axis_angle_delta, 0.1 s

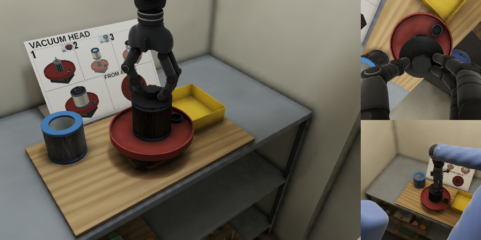R 746 -10 236, -1 0 -100, -81 -59 0, 48, tips 0 -36 177, 15 35 178, -15 35 178. Base. Camera 116 386 679, 63 -50 -59, -60 -80 5

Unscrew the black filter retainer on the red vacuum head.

position: -0.1 0.1 0.0; rotation: -0.02 0.01 -1.00 24.0; gripper: 4.8; thumb: 0.0 0.0 0.0; index: 0.0 0.1 0.0; middle: 0.0 0.0 0.0
base: 0.0 0.0 0.0
